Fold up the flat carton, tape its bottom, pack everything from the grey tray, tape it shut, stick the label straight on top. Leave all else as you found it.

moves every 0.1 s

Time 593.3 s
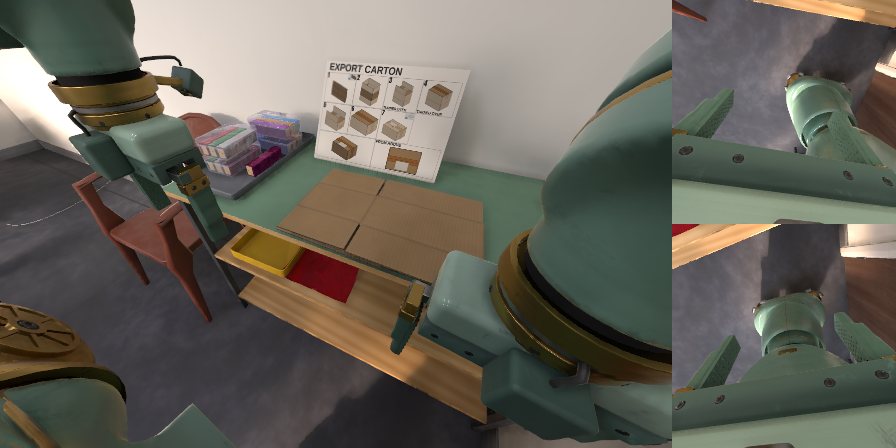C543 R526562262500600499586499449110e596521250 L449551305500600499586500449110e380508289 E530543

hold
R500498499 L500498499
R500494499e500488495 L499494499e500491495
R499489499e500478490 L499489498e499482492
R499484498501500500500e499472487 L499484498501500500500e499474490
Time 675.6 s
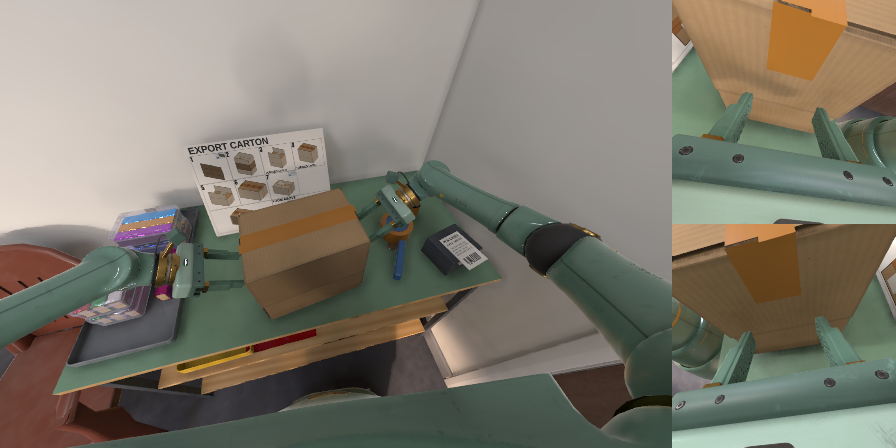C550 R515622346424557469463500593070e589576298 L441623316576557530537500407070e367567239 E493550

hold
R500500500
R499500500 L501500500
R492502498500500499500 L509502504
R484505495501500499500 L517504508
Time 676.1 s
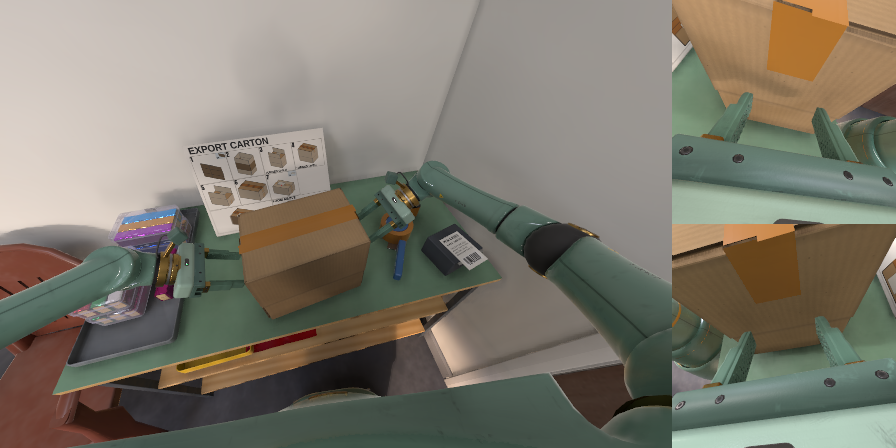C550 R514623345424557469463501593070e588576299 L442623317576557530537500407070e367568240 E493550

R484504495 L517504508
R490501496500501500500 L510501504499500500500
R493493493493501499500 L505494501494500497500
R494486489486501499500 L502486500489501493500
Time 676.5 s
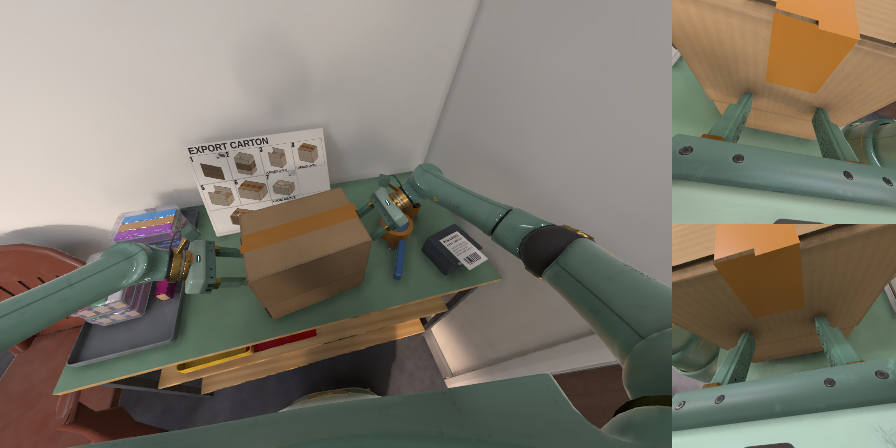C550 R511623344424558470465504594071e588577299 L446623318577557527535496407070e369570243 E493550

R494482488482502499500 L500482499486501489500
R494482487481503500500 L500481499485500488500
R494482487481503500500 L501482499485499488500
R494483488481503501500 L501483499486499488500
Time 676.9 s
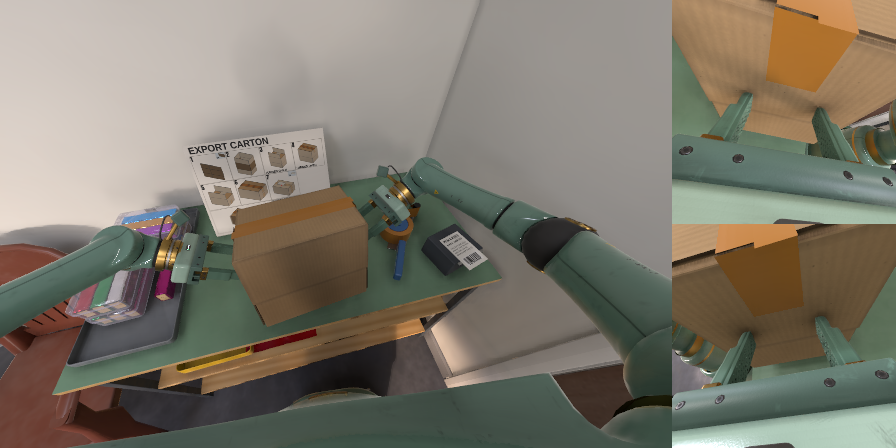C550 R510616340424550460470528591070e588574300 L444616317586550513530471409070e370569246 E493550

R494486488481504502500 L501486499486499488500
R494489488482505502500 L501490499486498489500
R495490488482505503500 L502491499486497489500
R495491488482505503500 L502491498486497489500
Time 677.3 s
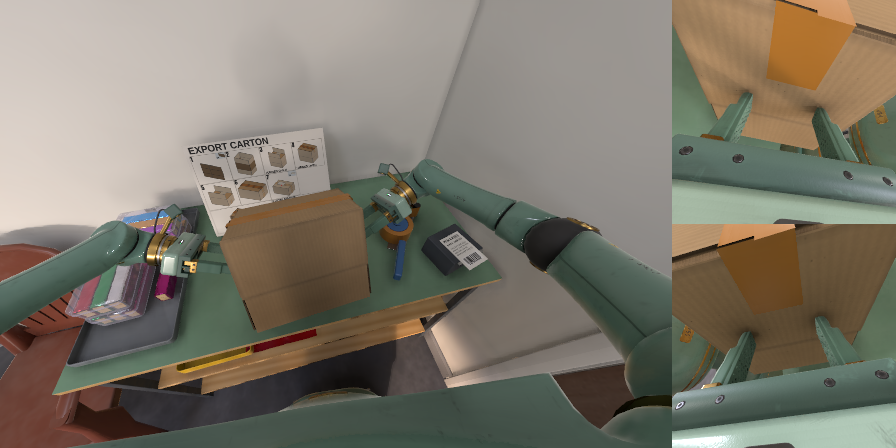C550 R509612337420538454477550583070e589575299 L443612316593537505525450417070e371570247 E493550

R494491488482506503500 L502491498486497489500
R494491488483507503500 L502492499486496489500
R495493488483507503500 L502494499486495490500
R495495489484507503500 L502496498487495490500
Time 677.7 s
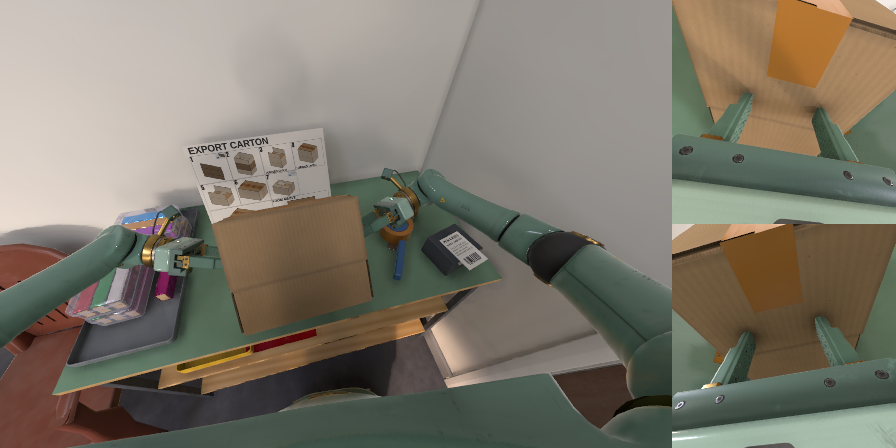C550 R509609333414525455483569571070e591579295 L442608315597523502518431430070e373575246 E493550

R495497491484507504500 L502498498487494491500
R495499493483508504500 L503500499486493491500
R496500494483508503500 L503501500485492491500
R496500496483508502500 L504502500485491491500
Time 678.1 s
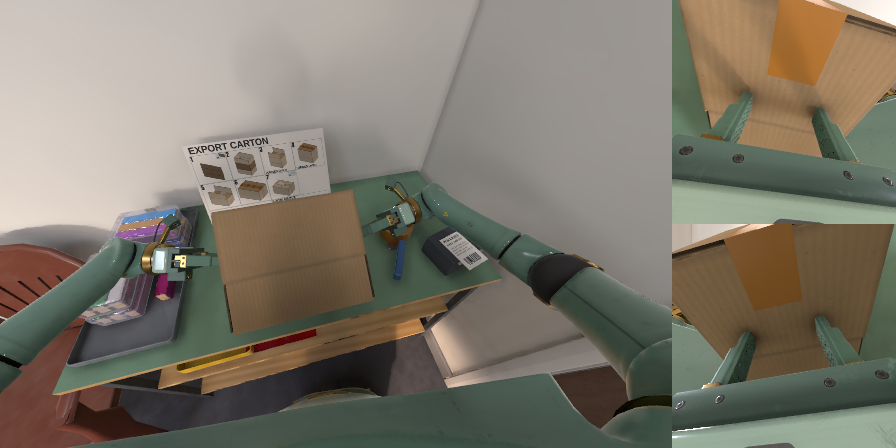C550 R508608331408512462488583555070e592586289 L442608315599511506512417446070e378585241 E493550

R496500497484508502500 L504502500486490492500
R496500497484508502500 L504501500486490493500
R496500497484509502500 L503501501485490493500
R496500498484509501500 L503501501485490493500
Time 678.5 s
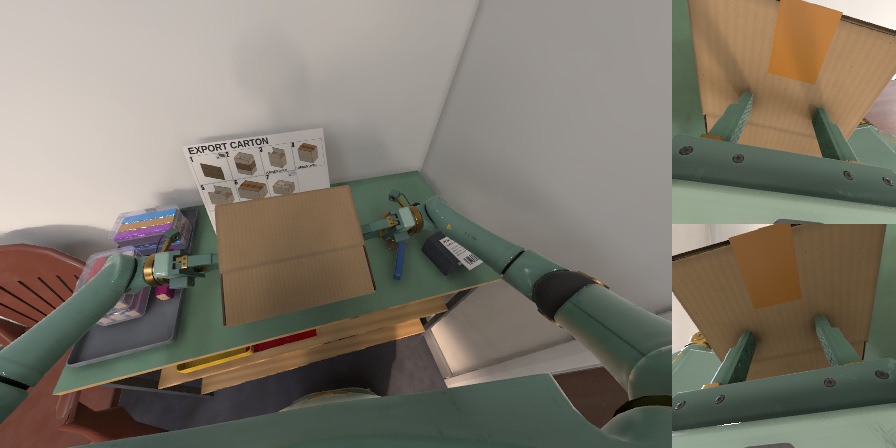C550 R508609330404504472493593535070e594590283 L442608315598502518508407465070e380589235 E493550

R497500498484509500500 L503502500485490494500
R497499498484509500500 L503502499485490495500
R497500498484510500500 L503501500485490495500
R497500498485510499500 L503501500486490496500
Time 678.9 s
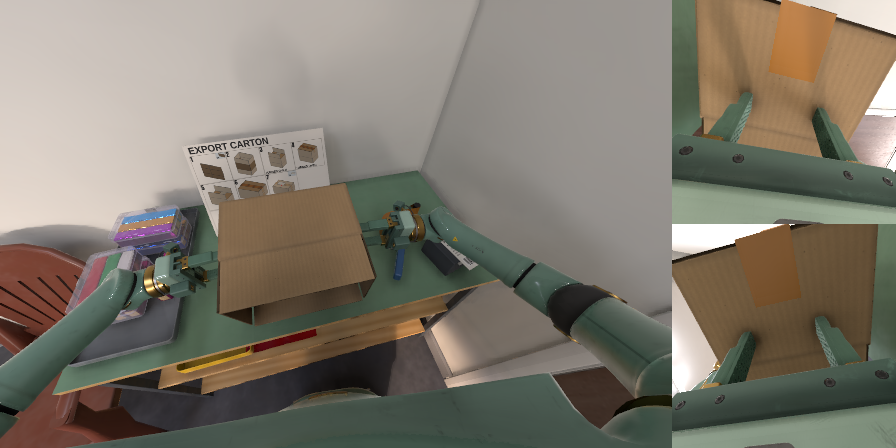C550 R508610330401500485498599514070e599591278 L442609315595498531502401487070e379590229 E493550

R497499498485510498500 L503501500485490497500
R497499498485510498500 L503501500484490497500
R496500498484510497500 L503502500484490497500
R496500499484510496500 L503502499484490498500
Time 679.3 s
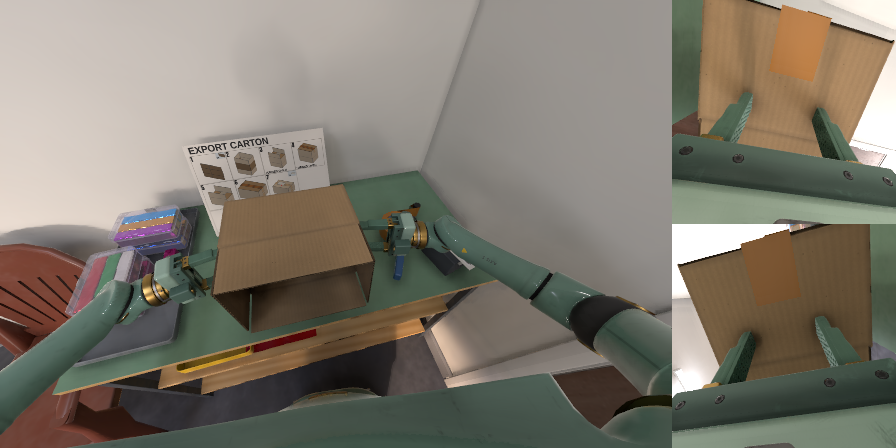C550 R508610331400504499504600491070e604590273 L442610315590501545497400509070e377587223 E493550

R497499498485509496500 L503502499484491499500
R497499498486508496500 L503501499485492500500
R497499499485508495500 L503502499484492500500
R497499499485509495500 L503501499483492500500
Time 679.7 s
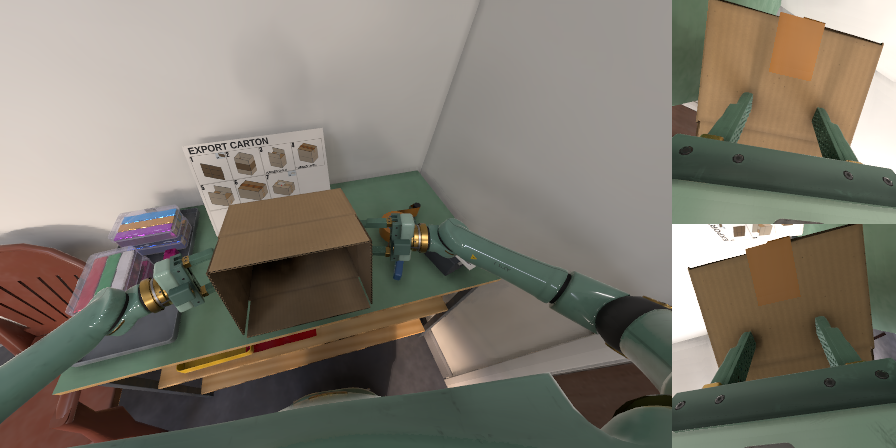C550 R508611331401513510509595469070e610585272 L441610315583510554491405531070e373582220 E493550

R497499499485508495500 L502502499483493501500
R497499499485507494500 L502501499483494501500
R497499499485507494500 L502501499483494501500
R497498499484506494500 L503501499482495501500
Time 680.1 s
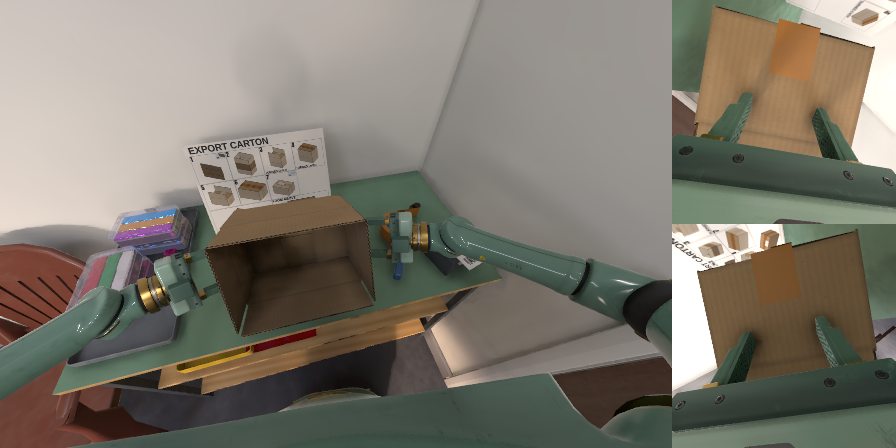C550 R509612330405526517514585449071e614577275 L441611315577523559486416552070e368572222 E493550

R497498499484505494500 L503502499482496501500
R497499500484505494500 L502502499482497501500
R496502500484505494500 L502505498482497500500
R496505499483504494500 L501508497482498500500
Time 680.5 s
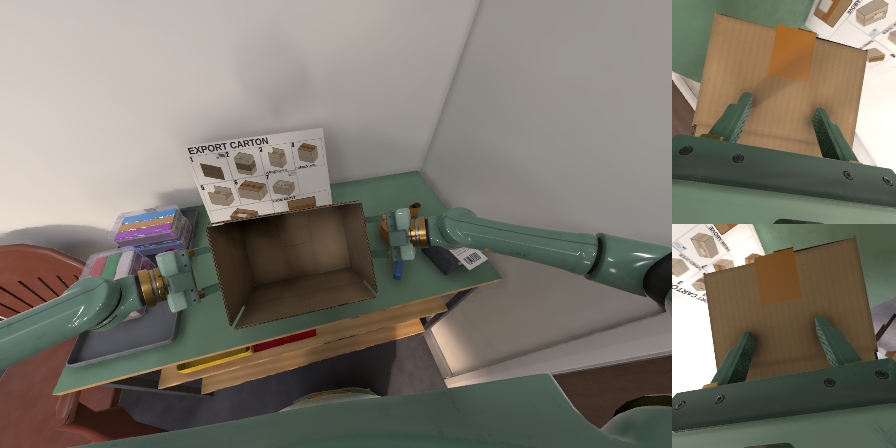C550 R509613330410540516518569430071e615566282 L441612315573538556481432570070e363561230 E493550

R496507499483503494500 L502511497482499500500
R497508500483503494500 L502512498481500500500
R497509500483503495500 L502512499481500499500
R496510500482503495500 L502512499481500498500
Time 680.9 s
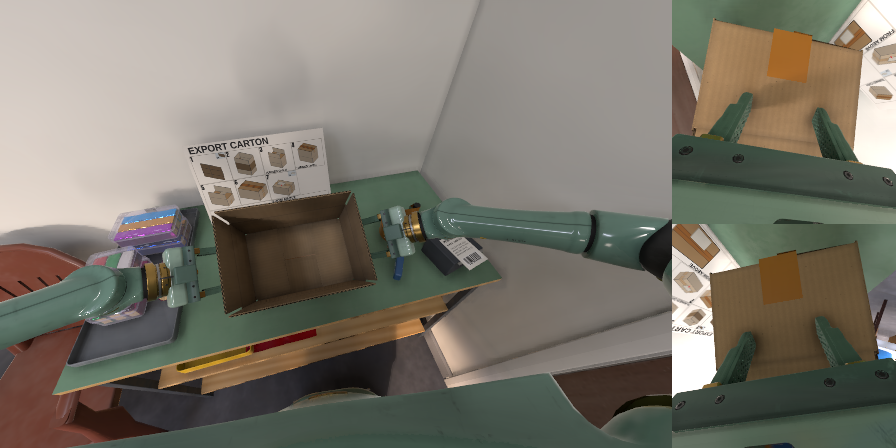C550 R509617330415552507522548415071e613560289 L441616315572551547478453585070e363556237 E493550

R496514499481502495500 L502515499482501497500
R497518500481501496500 L503519499482502497500
R497522500482501497500 L504524499482502496500
R497525500482501497500 L504526498481502495500
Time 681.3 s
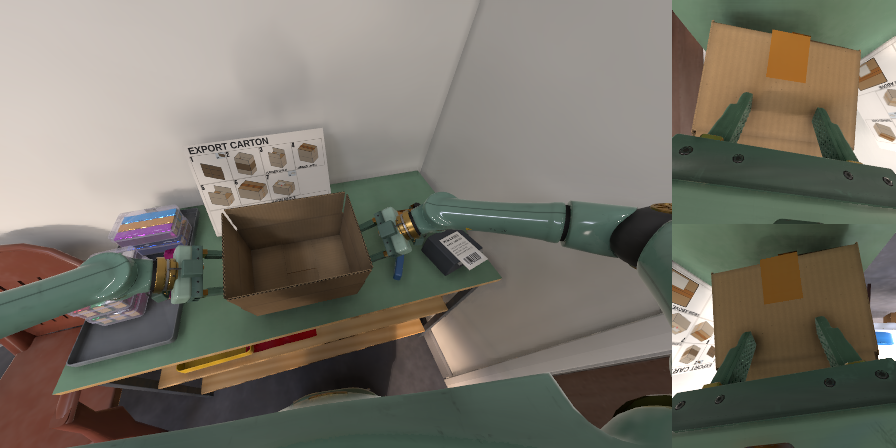C550 R509624330419559493524523406071e607561294 L441624315575557533476477594070e365559243 E493550

R497525500482501498500 L504526498482502494500
R496524499483501499500 L504524498484501494500
R496516499488501500500 L504516499490501496500
L504506499
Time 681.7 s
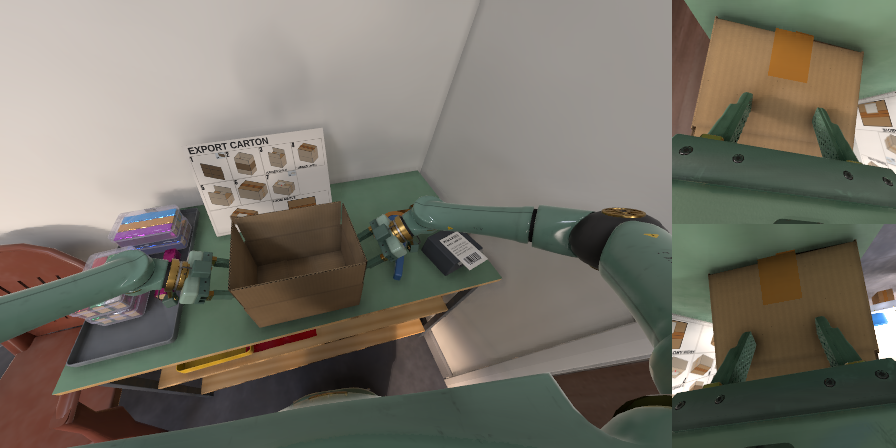C550 R509634330421558480525500403071e600567297 L441633315579557521475500597070e369564248 E493550

R497499500499502500500
hold
L504501498
R497499500
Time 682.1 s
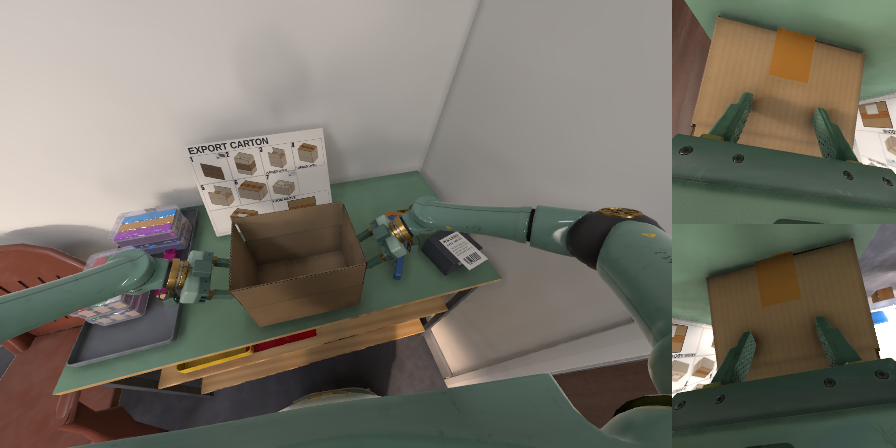C550 R509634330421558480524500403071e599567297 L441633315579558520475500597070e369564249 E493550

R504498502500502502500 L499502495499502499500
R513495505501501502500e509505491 L492501492499503500500
R523484506505494502500e513503489 L479489492503506503500
R528471505511486501500e515493492 L471473492509510507500
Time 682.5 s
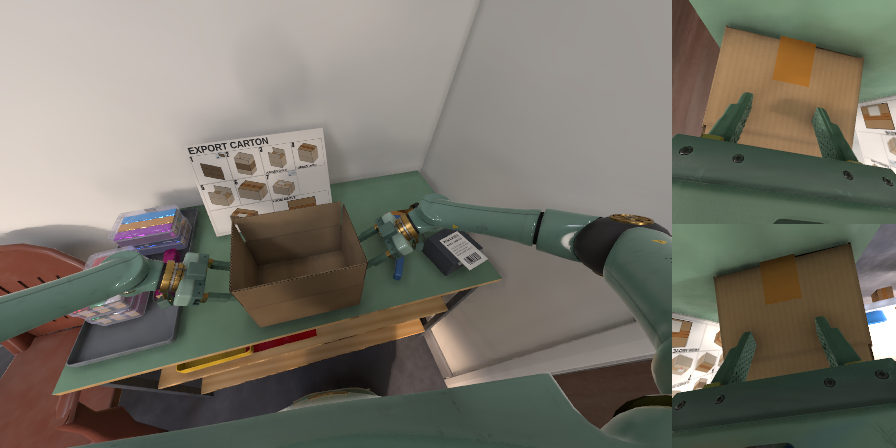C550 R514631332421557480527503404070e603568294 L437632313579558518479498598070e367563246 E493550

R523462502516478501500 L475464493515515511500
R515460500520472502500 L482460496519520515500
R510461501521469502500 L485460498521523517500
R507462504522469502520 L483461498521523518540
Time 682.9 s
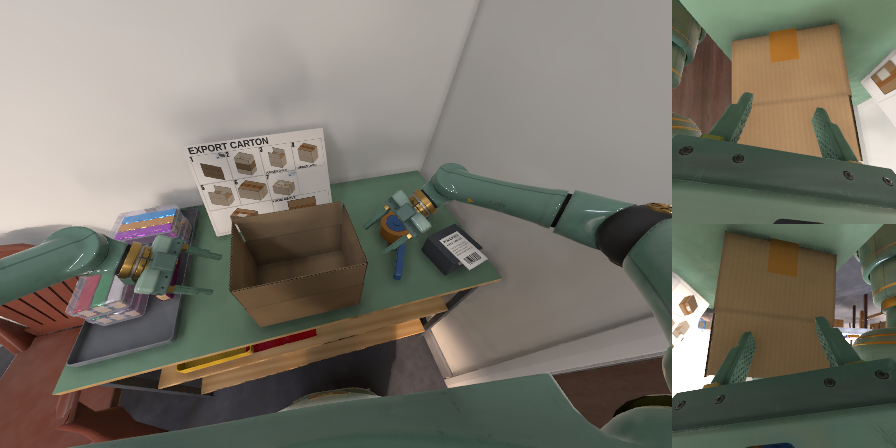C550 R522616333428562468558527423070e605561296 L428617311571569514507472596070e363552241 E493550

R503464509522469501500 L478465497520524518500
R499468514522469501500 L472469498519525518500
R495472521521469501500 L465474498518526518500
R492475526521469502500 L459478498516526518500
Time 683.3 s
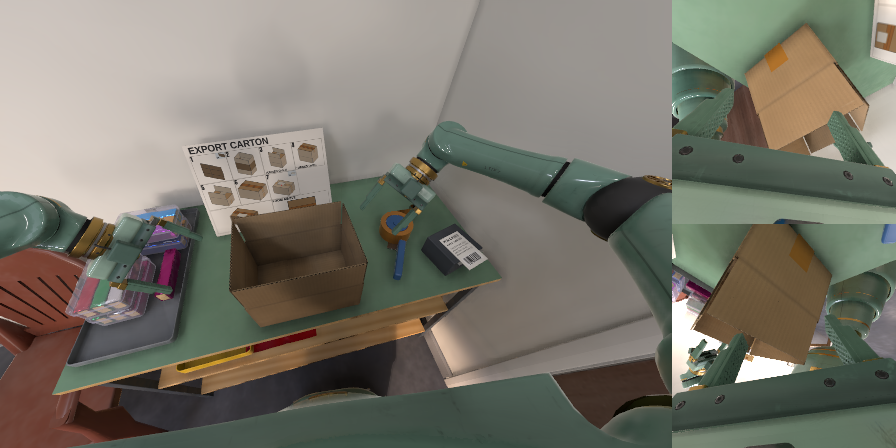C550 R522603339443572461582547467090e598555303 L417604310556581513548455575110e361546236 E493550

R490476529522469502500 L455480498514528518500
R489477530522469501500 L454480498513528518500
R489478531522470501500 L453481497512528518500
R488477531522470501500 L452481497510529518500
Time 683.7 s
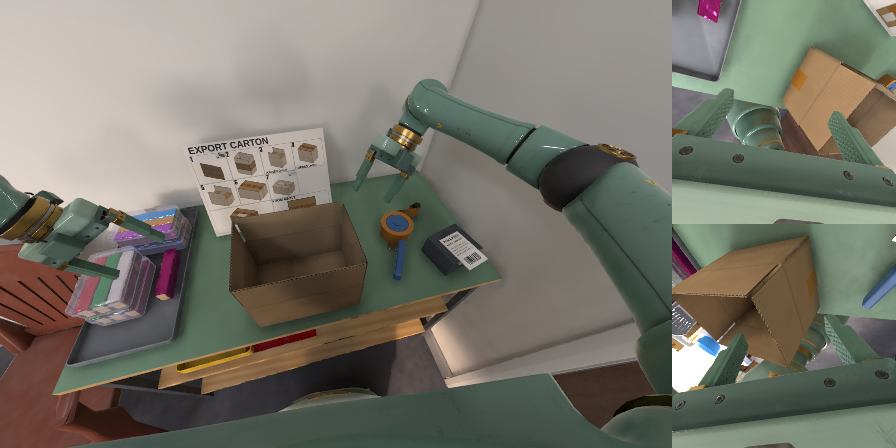C550 R518593351457582463583552520090e582549311 L398596309539591512582459540110e360542232 E493550

R489478529521472501500 L452486497508530518500
R490481527519475501500 L451492497507530519500
R494488517512484501500 L450501497505530519500
L449509496503531519500
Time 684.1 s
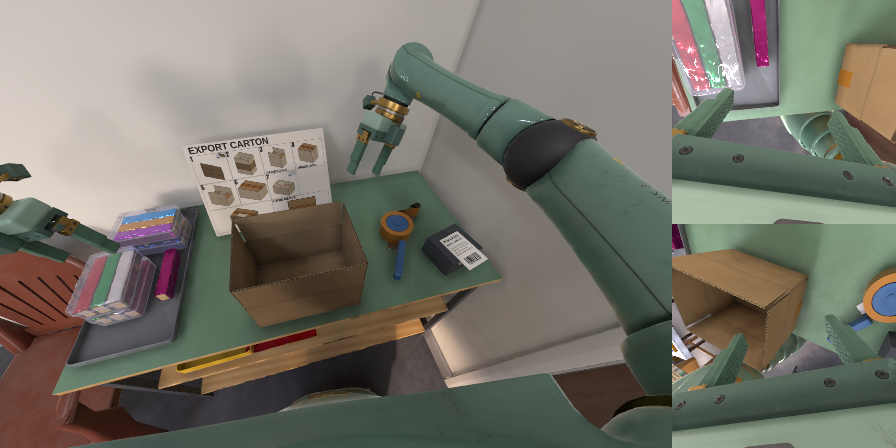C550 R514586362467590471568544558090e568543315 L378593308519598510598481496110e360541231 E493550

R500499501502499500500 L449516496500531518500
L448519496499531518500
L447521496497531518500
L446521495496531518500
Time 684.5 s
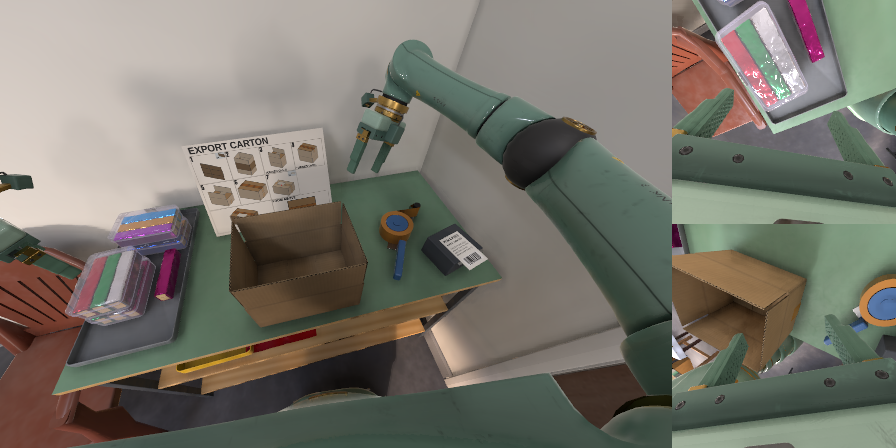C550 R514586362467590472568543560090e568543315 L356600307498600505588504453110e360542232 E493550

L450519496495529517500
L456516496494526516500e501503503
L472510498496516510500e500499504
Le500498502
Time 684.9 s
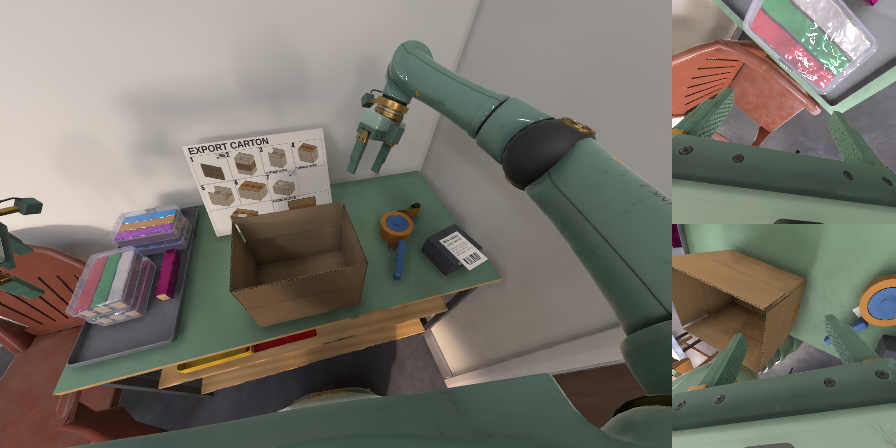C550 R514586362467590472568543560090e569543315 L339607306480598502565515425110e361543234 E493550

hold
L500500499500500501500
hold
hold
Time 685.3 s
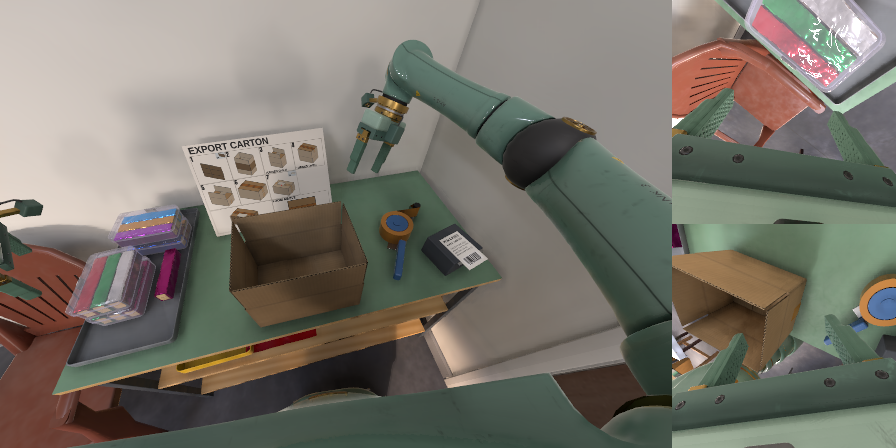C550 R514586362467590472568543560090e569543315 L338607306478598503564516425110e360543234 E493550

hold
hold
B499501498
B498506490
B495514479
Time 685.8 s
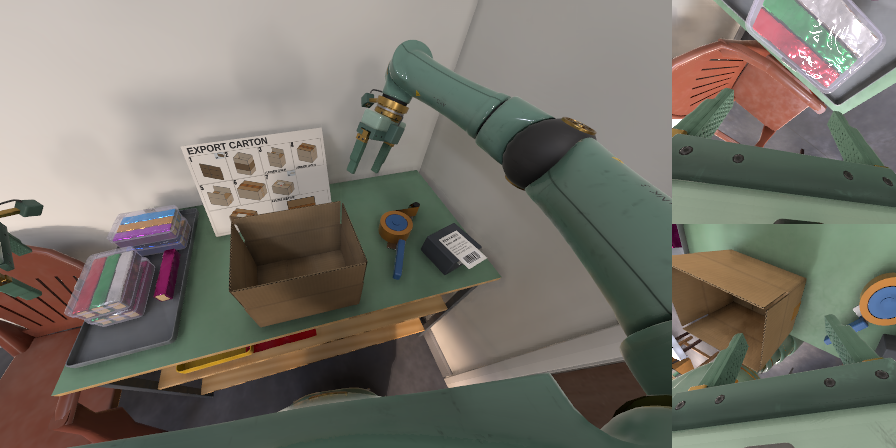C550 R514586362467590472568543560090e568543315 L338607306478598503564516425110e360543233 E493550

B492522467
B489529457
B488534449
B487539441
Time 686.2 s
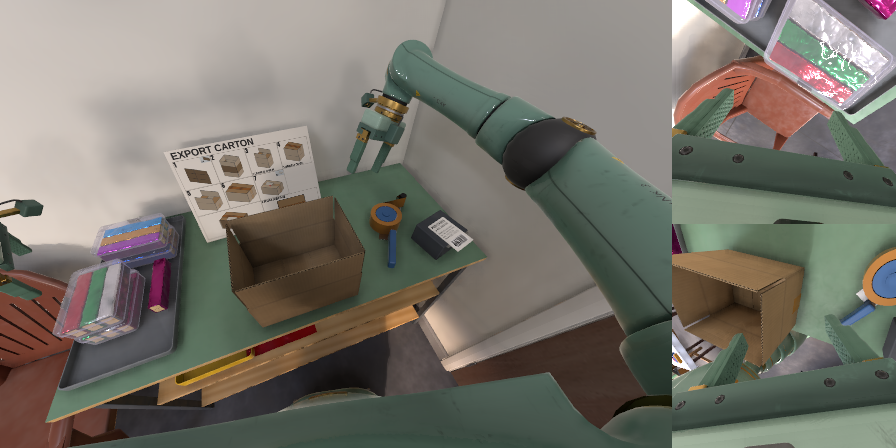C550 R514586362467590472568543560090e568543315 L338607306478598503564516425110e360543234 E493550

B486542436
B485544434
B485543436
B486541439
